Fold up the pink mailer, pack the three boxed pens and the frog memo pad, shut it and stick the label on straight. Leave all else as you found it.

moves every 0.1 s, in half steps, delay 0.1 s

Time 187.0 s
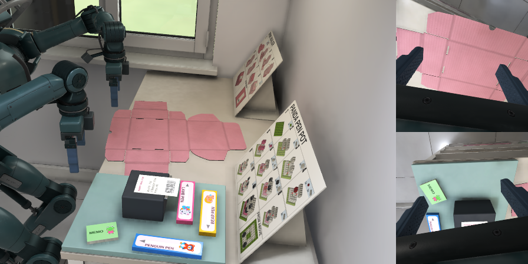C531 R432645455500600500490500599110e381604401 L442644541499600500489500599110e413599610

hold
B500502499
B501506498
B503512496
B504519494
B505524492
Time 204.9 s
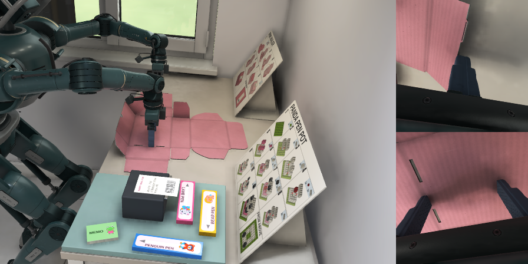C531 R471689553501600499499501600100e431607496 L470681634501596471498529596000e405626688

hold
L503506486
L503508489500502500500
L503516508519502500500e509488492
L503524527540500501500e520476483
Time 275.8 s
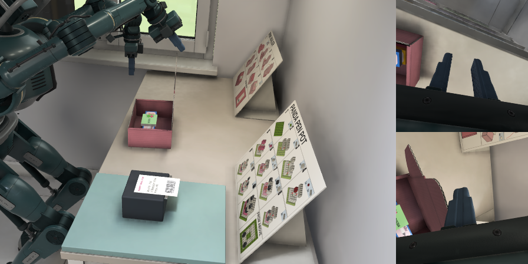C531 R495614585561577519578437500000e422585512 L446653623497600492487508599031e399605684

L585458530453428520500
L586456529453428520500
L587458526454428521500e508504495
L578474501460434530500
L572490472463442539500
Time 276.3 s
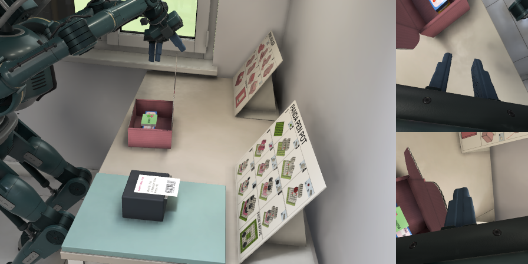C531 R496614586562577518578437500000e422585514 L468643631498586450428533561031e400609685

L567500453463448547500
L569500452464448548500
L570498454464446548500
L565502452467450545500
L542522443478468528500
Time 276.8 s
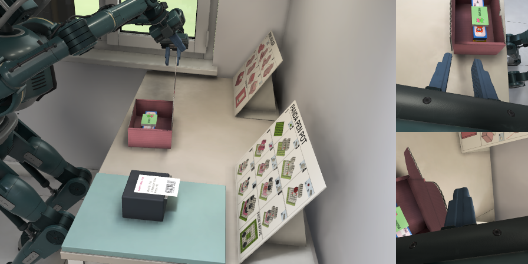C531 R496614586562577519578437500000e422585514 L486642620497564423401507510031e413613675

L514540435492488510493
L501540441
R498506501 L500530458502500499493
R497538507 L500518477500500500493
R490566511
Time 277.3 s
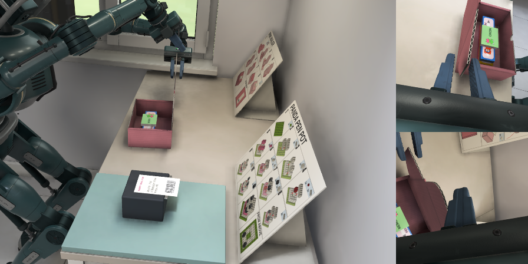C531 R495615587562577519578437500000e422585514 L490650606499559419400499500019e418618670

R463550509 L500500500499500498493
R434516504 Le498492501
R422524504500500500500 L500500500500500500497
R431538503
R451558500 L503500501500500500497
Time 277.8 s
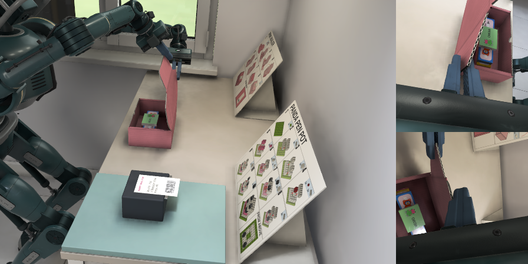C531 R482625588562576519577437499000e421584508 L489651605499559419400499501007e418617670

R472576501498500501500
R497582499
R514574500
R523558500
R525542498 L498500501
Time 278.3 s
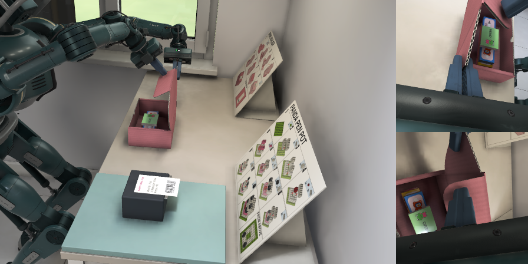C531 R480641588562576519577437500000e423587507 L490651606500559419400501501003e418618670

R518524498
R500512496499500503500 L497500499500500504497
R451490479497502511500e486476478
R412472454496502517500 L497500499499502503514
R427464421498502520500
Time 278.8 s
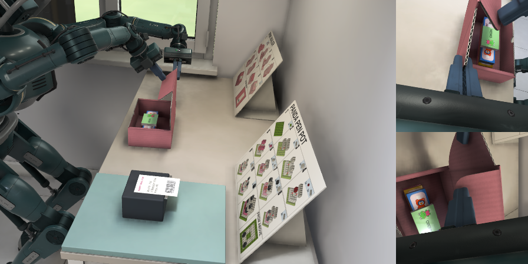C531 R476643585559579518580440500000e424588506 L490651606500559419400499500002e418617670

R467466391500500523500 L500500500503500501500
R491468376502498525500 L502502499516500499500
R492468375502498525500 L499502498531500500500
R492468375502498525500e463514403 L499500498538502500500
R492468375502498525500e459514412 L500500500538500500500
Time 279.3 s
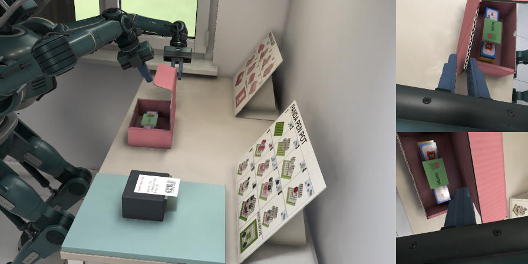C531 R468635557542589519591458499000e417587480 L489651605499570428400499500016e418614669

R492468375500498523500e458518422 L501500502538500500500
R499474382503498524526e467526436 L500500500538500500500
R540500409519496531500e494544461 L501500502523500500500
R581530437534496535500 L501500502509500499500
R596546457538496535500
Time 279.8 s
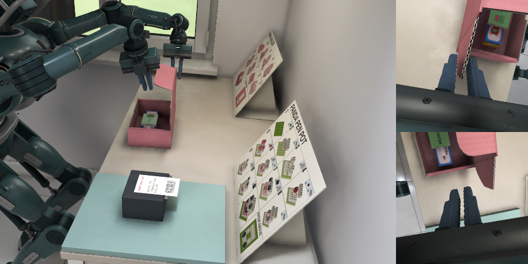C531 R472631529519594528598481499012e409593462 L489651605499586450400499501016e421605662

R588542464535496530500
R569530471530496521500
R538518486516498511500
hold
hold
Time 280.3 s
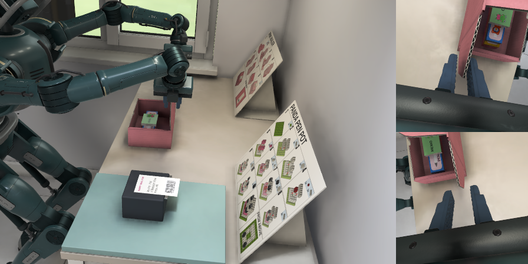C531 R488639522499586550600502500026e420606469 L490651606499587450400499501016e421605662

hold
R502500499
R501502502
R498524515501502497500
R494554532500504496497 L503500501500502500500
R495562534 L506500499501504497500
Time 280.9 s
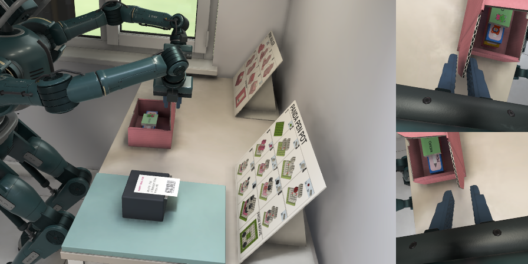C531 R488640523500587550600500499026e420607468 L490651606499587450400499501016e421605662

R498550527500504500497 L506500499501504497497
R501526516500502500500
R500510507500500500497 L501500502499500498497
L500500500
R500500500500500500497 L500500500500500500497
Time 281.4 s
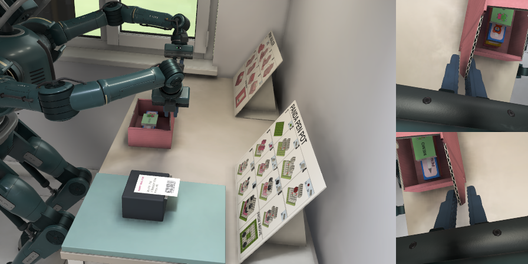C531 R488651529502587550600499497017e420611467 L491651606499587450400501503010e421605661

hold
R500500500500500500497 L500500500500500500497
hold
R500500500500500500497
hold
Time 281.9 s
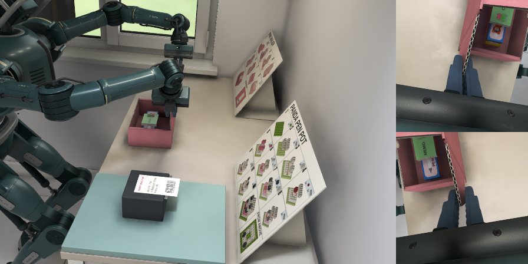C531 R488651529502587550600499497011e420611467 L491651606500587450400501503002e421605661

R500500500500500500497
L500500500500500500506
R499500498500502500500 L500500500500498500500
R489500502500528500500e479484473 L489500497500472500500
R477500505500564500500e454466449 L476500496500438500500
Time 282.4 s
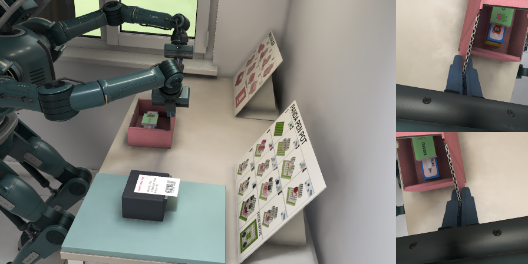C531 R488651529503587550600499497002e420611467 L491651606500587450400501502002e421605661

R469500510498582501506e448456450 L466500491500418500500e435448555
R469500515499584503500e459452472 L467500485498416501500e444436531
R474502519499582503500e472446494 L471502483498418501500e455430504
R476502522499582503500 L475502478498420501500e467422478
R481502526499580503500 L477502474499422503500
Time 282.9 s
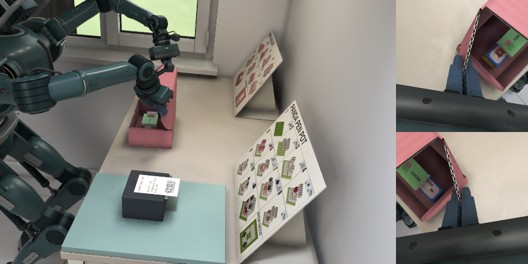C531 R481651532534586539577499436003e409600458 L484651603531586460420501440002e408592671

R485500528499580503500 L480504472499422503500
R486502530500580500500 L485504472500422500500
R487504532501578494500 L486508471498422497500
R490506532502576492500 L486510471497424492500
R487512525503558482500 L483514480497442483500e489456396
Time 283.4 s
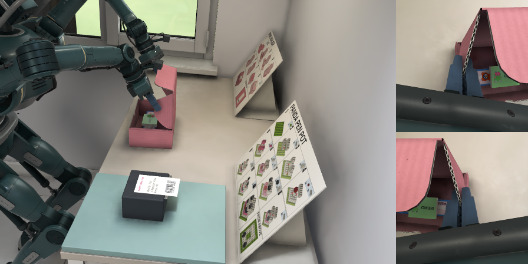C531 R476651539553585509516500401003e411585471 L479651597552585488478500403002e403569650

R481518512501532471500 L479522492498468471500e495484447
R476522503500512462500 L475526502499488465500e509504487
R478524499498504459500 L476530503500496462500e530526514
R480526498497500457500 L479532504501500460500e550548530
R482530495493496455500 L480536506501506457500e566572537
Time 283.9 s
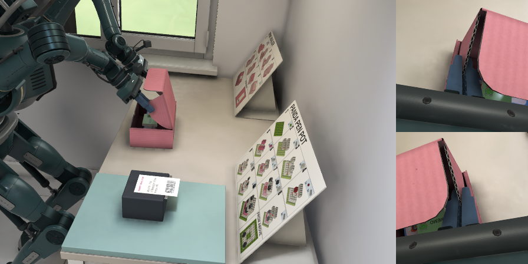C531 R471655542574567495490503400003e413580483 L473655594574567502504498400002e403565638

R483530492491490456500 L483536506504512457500e572584535
R488520496493492469500 L489524505503508470500e550562523
R496508498
hold
R502500499
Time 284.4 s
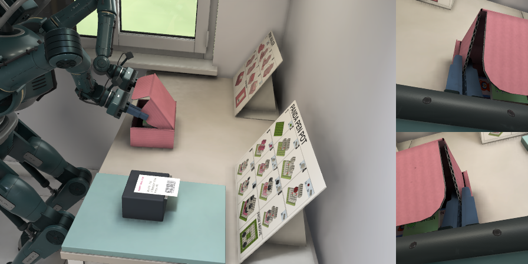C531 R467661541591542498498500400003e419585489 L469661595591542497497500400002e415580644

R502500499500502500513 L501502502498500501490
hold
hold
hold
R498498501
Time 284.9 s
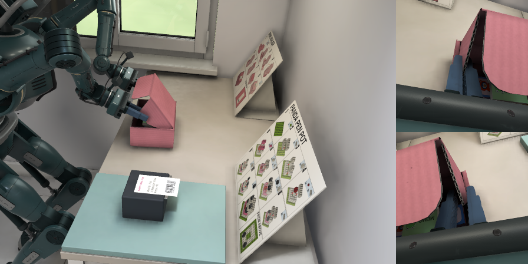C531 R467661541590542497497500400016e419585489 L469661595591542497497500400002e415580644

R481484496495492510500
R460466485490484522540e452472426
R452450464492480536540
R454442446495482545540
R455434439499482548534e375484375
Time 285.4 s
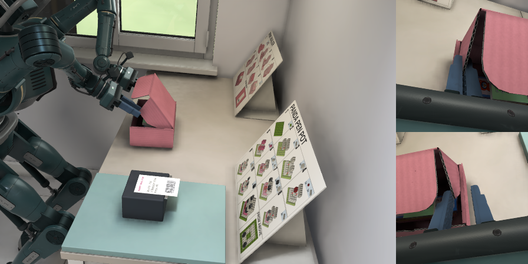C531 R459653536581559504508495400032e410580476 L469661594591542496496499400002e415580644

R462440465487468543500e407502412
R479452501466446533500e461500468
R493458530453430527500e514508503
R495458536446422527500e541512519
R498464539444418528500
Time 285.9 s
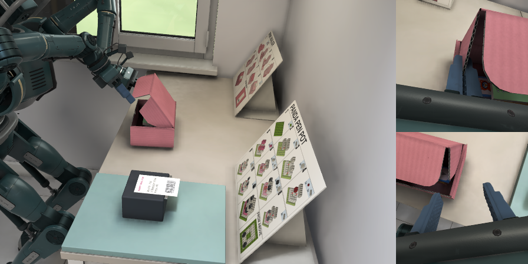C531 R453639533555583512550480416062e392578459 L469661595591542497497499400002e415580644

R519484557452414532500
R539508574460412537500
R552520579462412541500
R548524574467420537493
R535538560481450522500
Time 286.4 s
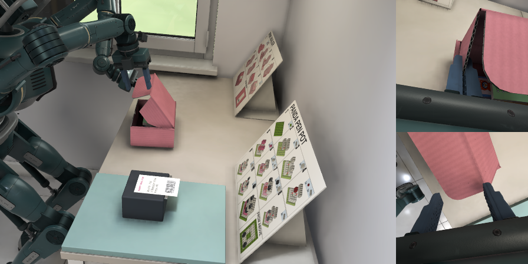C531 R461638549518598503597482484062e412581479 L469661595591542497497500400002e415580644

R521550541
R509538522501498490500
R501518513501502483500 L503502501500500500514
R499506506 L502502499500500500500
hold
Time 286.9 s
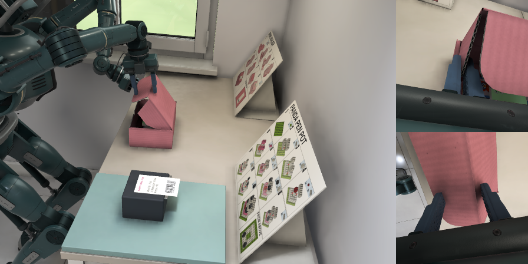C531 R465646558519598500598481499055e420585492 L469661595591542497497500400010e415580644

hold
L494496501502500503500
L472480504506504513500e473484536
L452464514506506525540e446478572
R498502501501500497500 L457458548495502536540
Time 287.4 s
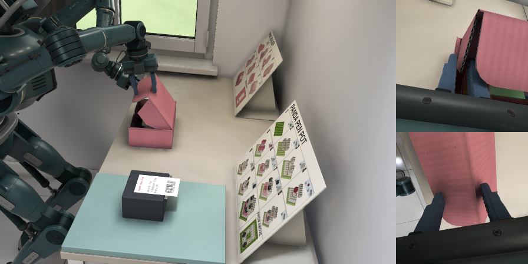C531 R465646558519598500598481499055e420585491 L466659595588548497495502400016e413579647

R497504502500500496500 L469460578483496544540
R496508500499500494500 L477460595475492546540e373522643
R497516495497500495500 L512472582482494547540e425548606
R498518497497500492500 L563494552495498548540e507550541
R497508499 L599510530507502550538e571546489
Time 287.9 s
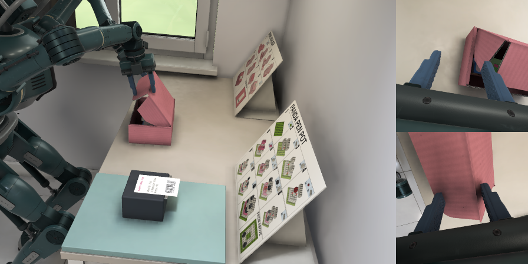C531 R464647558523597500597477499055e419584491 L462650614564577490499488401066e389580677

Re495492503 L608516525510504550500e595548464
R500502500 L602516500509504541500
L597516463508502528500
R500502500 L596516435512502519500
L595516429511502514500
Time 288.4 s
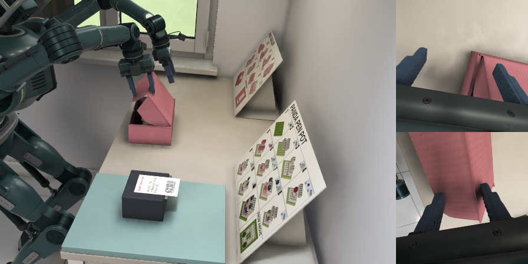C531 R463648558525597500597475499055e418583491 L489654612532595495500495400100e411589665

R500502500499500498500 L573520421508500514500
L540528406505500511500
L515532396502500511500
L509534393501500509500
L503548404500498512500
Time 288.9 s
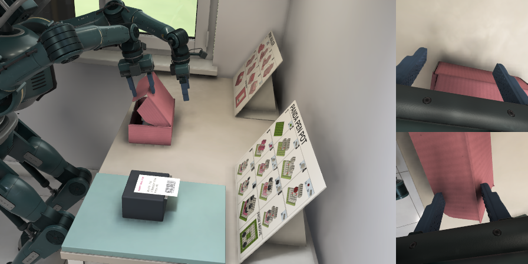C531 R463648558526597500597474499055e418583491 L501661589520598500499500400100e428598635

L491578418501500516500
L479580444500500519500
L472550466500500523500
L471516483500500523500
L473504491501500516500
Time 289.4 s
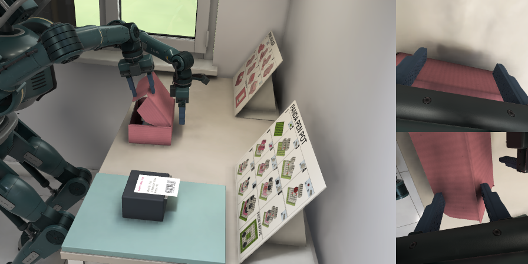C531 R463648558526597500597474499055e418583491 L497675572502600500499500400100e433612614

L482502497501500509500
hold
hold
L500500500
hold
R494506501500500496500 L497500499
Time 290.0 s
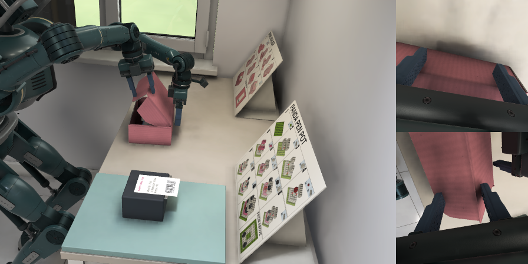C531 R463648558526597500597474499055e418583491 L494676572497600500499500400100e433614612

R483514506500502486500 L493500500
R479522508501502478497 L488500500
R490526506500502477500 L487500501500502500500
R501530502498500482493 L490500499
R507530500499500491500
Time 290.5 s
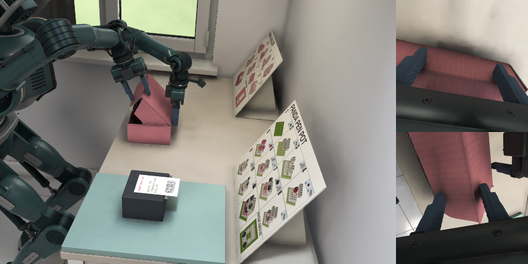C531 R460652559540592499591460498048e416580491 L491676571497600500498500400100e433612615

R509528499501500497494
R506526499
R503526498
R500528500
R497530499
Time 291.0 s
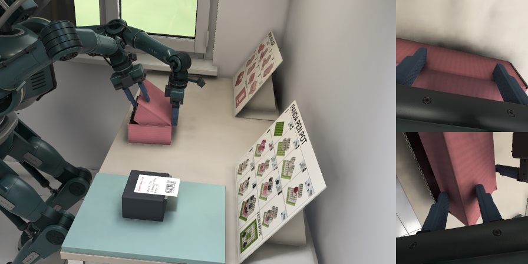C531 R461658559543590500590457498041e418581492 L491675571497600500498500400100e433611615

R497530499
R499528498498500501504
R501526497
R497524499501500509510
R488524500502500522500
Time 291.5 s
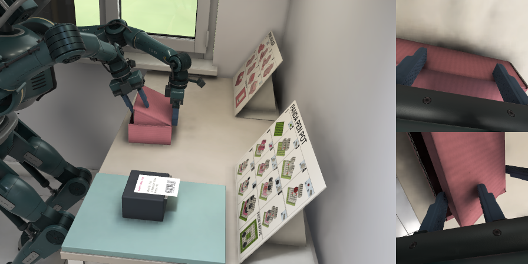C531 R459664559542591499591458499050e419583493 L491676571497600500499500400100e433611615

R486520500501500532503
R486520500501500535500
R490520499501500535500
R493520500502498537500
R496520500501498535500
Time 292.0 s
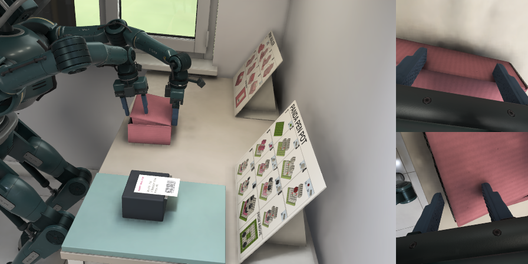C531 R456669559517599500599483498058e423590492 L491676571497600500498500400100e433611615

R497520499501500528500e515528509
R500518500500500519500e510518508
hold
hold
hold
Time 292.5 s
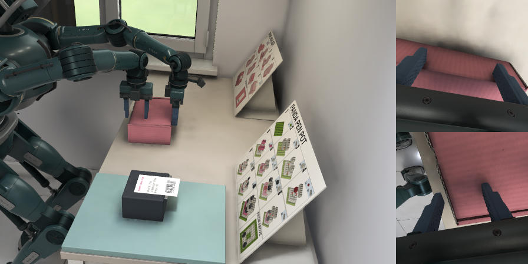C531 R456672559500600500600500498058e426596494 L491675571497600500498500400100e433611615

hold
hold
L503500501
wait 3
R500450512501500502492 L507494526500500500460
R501400516498508501500 L511478547500502500460
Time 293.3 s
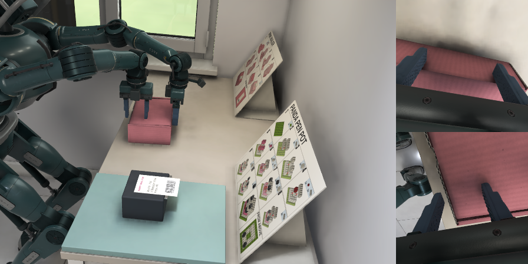C531 R456672559500600500600500498057e426596494 L491675572497600500498500400100e433612615

R513400490493542497500 L505436542500500500460
R525442454488576496500 L493404519497500499460
R531472436487582499500e480468494 L479410515487500494460e480432562
R524482445488572500500 L466436528478500490460
R520484452488564500500 L457452541471498488460
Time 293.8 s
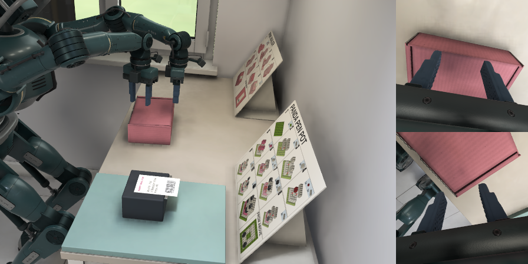C531 R461654552500600493587496452050e421586494 L490658580499600495498495400056e430602625

R522484441487574501500 L463464554475498490460
R526484425483590503500 L476480574482498497460
R527484415484600508500 L486490587487500501466
R523486412485602510500 L489494592487500501500
R518488408487602513500e499504484 L487492593488498500500
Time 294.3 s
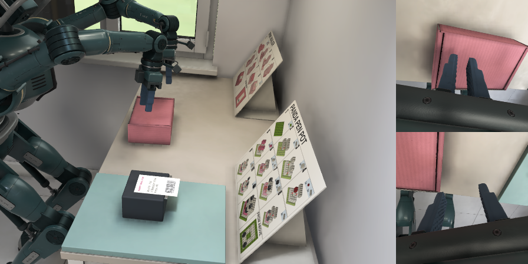C531 R467649534488598484529488405050e419584492 L483651598505597476498476403011e421596654

R514488406488604515500e504518472 L487492593488498500500
R512490405492604517500e503530456 L492496566491500501500
R509494405495604518500 L496500528
R505496402497604518500e493532436 L499500503
R499498404500604519500e484532425
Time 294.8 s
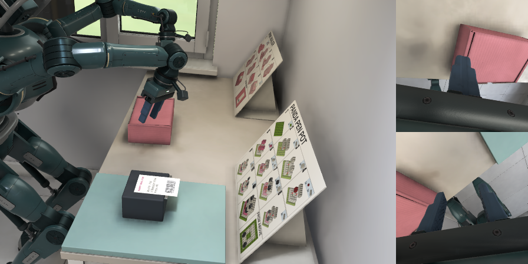C531 R470647509465594501442479421050e419589483 L481650614505595469499469405000e413599669

R493500405504604518500e471536412
R492500408506604517500e454534408
R489504410508606514500e439534399
R485504412510606513500e421534396
R479508414514606510500e403542393
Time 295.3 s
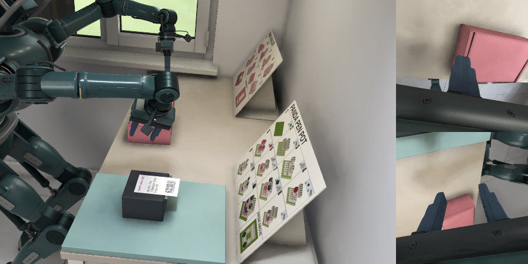C531 R468647485472588540405470499050e410598460 L481650614505595469499469405000e413599669

R479514417514604508500e387556399
R484512441510576505500
R493506474507536503500
hold
hold
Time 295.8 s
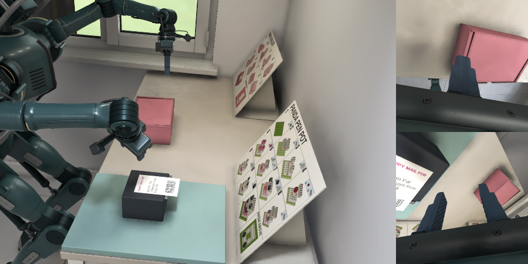C531 R464650472500582557423464552050e389608440 L481650614505595469499469405000e413599669

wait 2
R500500500
hold
R502498499
hold
R500500500
hold
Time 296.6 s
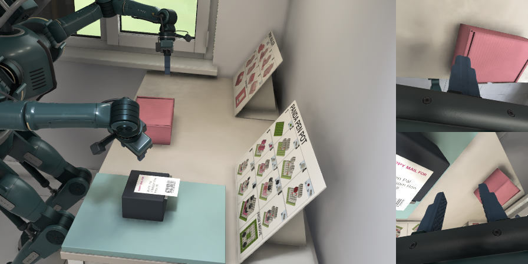C531 R464650471500582557423464552050e389608441 L481650614505595469499469405000e413599669

hold
B500498502
B499494504
B498490507
B498487510
B498484513
